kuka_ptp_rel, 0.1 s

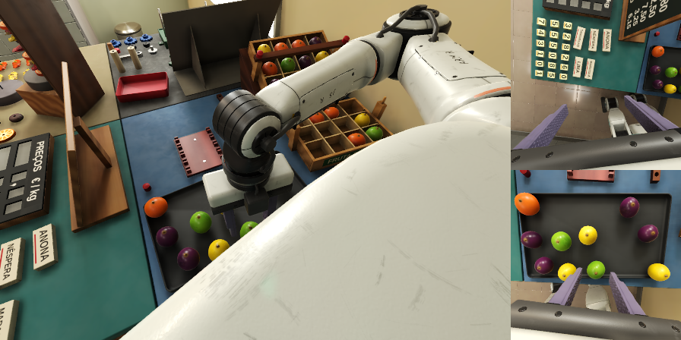R joints 81 54 -91 140 -100 89 108, 287 -181 76, 0 0 -100, -37 -93 0, 61. L joints 128 58 -104 117 117 -98 59, 364 249 279, 0 0 -100, 0 -100 0, 128. Torso joints 353. Base. Head -42 52. Camera 126 -50 515, 46 -41 -79, -67 -74 0

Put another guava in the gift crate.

R: PTP_REL {A1 -0.60, A2 -0.12, A3 -0.39, A4 -0.20, A5 -0.88, A6 -0.29, A7 -0.02}
